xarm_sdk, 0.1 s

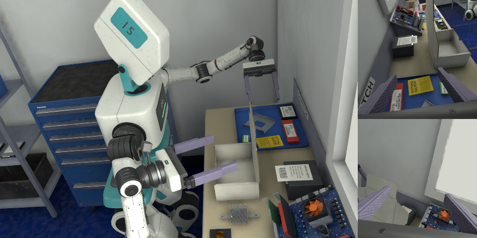R 358 -345 334, 91 42 -7, 42 -91 4, 128. L 534 138 182, 4 -82 -57, -100 -3 -2, 97. Base. Camera 400 -1040 946, -16 81 -57, 98 7 -17
right.set_servo_cartesian([358.3, -344.5, 333.5, 147.7, -85.3, 57.1])
right.set_gripper_position(850)
left.set_servo_cartesian([534.2, 137.5, 181.7, -177.9, -55.0, -90.0])
left.set_gripper_position(644)
base.move(0.0, 0.0, 0.0)

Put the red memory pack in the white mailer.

right.set_servo_cartesian([358.4, -344.6, 333.6, 147.8, -85.3, 57.1])
left.set_servo_cartesian([563.4, 132.3, 146.2, -178.7, -45.9, -89.4])
